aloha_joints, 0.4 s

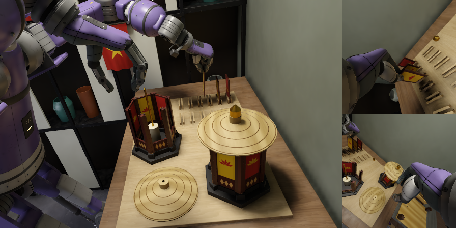R joints 144 59 -86 135 -91 86 -112, 388 -139 375, 0 0 -100, 98 18 0, 34, tips 15 22 124, 21 72 125, 4 71 125, -12 72 122. L joints 129 53 -121 98 53 -60 51, 592 327 177, 1 36 -93, -100 2 0, 0, tips 15 -38 125, 16 -53 126, 7 -43 67, -10 -40 60. Torso joints 460. Base. Camera 513 -567 564, -8 84 -54, 99 0 -15
[2.255, 0.929, -2.110, 1.703, 0.929, -1.046, 0.899, 0.00, 0.015, -0.038, 0.125, 0.016, -0.053, 0.126, 0.007, -0.043, 0.067, -0.010, -0.040, 0.060, 2.513, 1.025, -1.497, 2.353, -1.580, 1.500, -1.959, 0.36, 0.015, 0.022, 0.124, 0.021, 0.072, 0.125, 0.004, 0.071, 0.125, -0.012, 0.072, 0.122, 0.460, 0.000, 0.000, 0.000]

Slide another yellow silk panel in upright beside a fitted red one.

[2.396, 0.913, -2.065, 1.936, 1.010, -1.230, 0.982, 0.00, 0.016, -0.046, 0.122, 0.018, -0.043, 0.123, 0.007, -0.044, 0.064, -0.010, -0.042, 0.057, 2.513, 1.025, -1.497, 2.353, -1.580, 1.500, -1.959, 0.36, 0.015, 0.022, 0.124, 0.021, 0.072, 0.125, 0.004, 0.072, 0.125, -0.012, 0.072, 0.122, 0.459, 0.000, 0.000, 0.000]
